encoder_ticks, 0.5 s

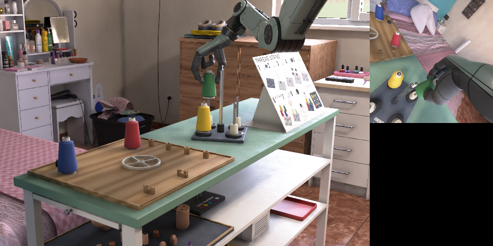R joints 43 43 62 34 -91 -66, 649 -367 195, 0 -1 -100, 89 46 -1, 35, tips 20 27 149, 31 81 150, 9 82 150, -13 52 67. Torso joints 752. Base. Camera -245 1083 464, 55 -80 -25, -82 -57 1
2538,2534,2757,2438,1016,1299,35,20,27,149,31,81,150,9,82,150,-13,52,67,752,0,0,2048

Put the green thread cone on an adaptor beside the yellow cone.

2539,2524,2668,2441,1098,1243,21,20,40,146,30,73,148,8,77,148,-13,52,67,752,0,0,2048
